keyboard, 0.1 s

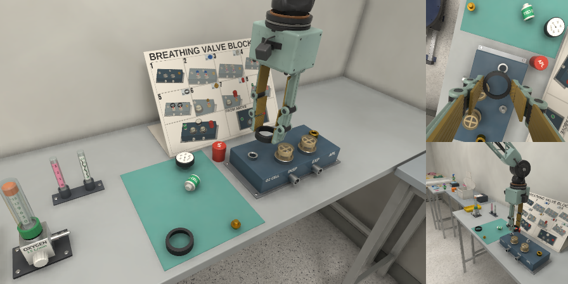R 152 370 600, -1 100 0, -62 0 78, 56. Base. Camera 512, 2 57 82, 100 -4 0

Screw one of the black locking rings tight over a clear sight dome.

> d23 r3 w6 q5 x9
